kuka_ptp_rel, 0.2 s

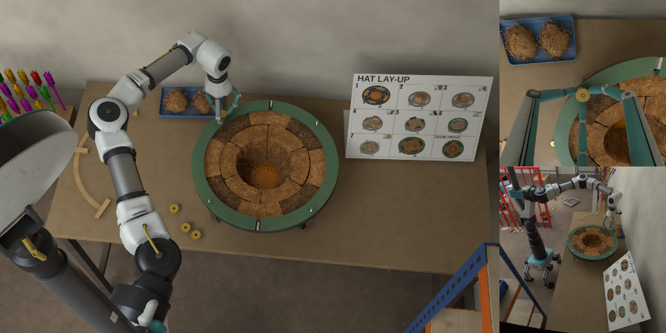R joints 108 45 92 71 -104 -81 84, 108 -812 138, 0 -1 -100, -95 31 0, 25, tips 0 -19 199, 17 10 199, -15 8 199. Torso joints 310. Base. Camera -336 156 1748, 17 -44 -88, -95 -31 -2

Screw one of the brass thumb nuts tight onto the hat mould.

PTP_REL {A1 0.00, A2 -0.02, A3 -0.03, A4 0.10, A5 0.04, A6 0.03, A7 -0.09}
GRIP(8.5)
SET_thumb({thumb_x 0.0, thumb_y 11.5, thumb_z -5.1})
SET_index({index_x -12.6, index_y -7.2, index_z -7.1})
SET_middle({middle_x 12.3, middle_y -7.7, middle_z -6.4})
